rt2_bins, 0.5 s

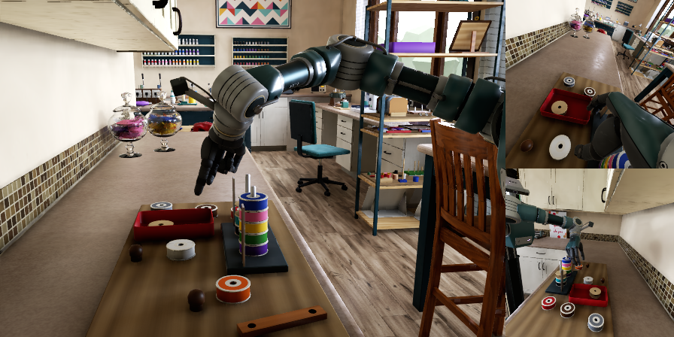R 643 -42 153, 35 5 -94, 16 -99 0, 69, tips 15 4 125, 24 88 126, 6 88 125, -10 40 64, -21 39 57. Base. Camera 373 745 366, 21 -95 -22, -98 -21 0

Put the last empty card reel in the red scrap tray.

0 77 78 123 126 141 150 72 128 128 128 128 128 128 128 128 128 128 128 129 128 128 130 128 128 128
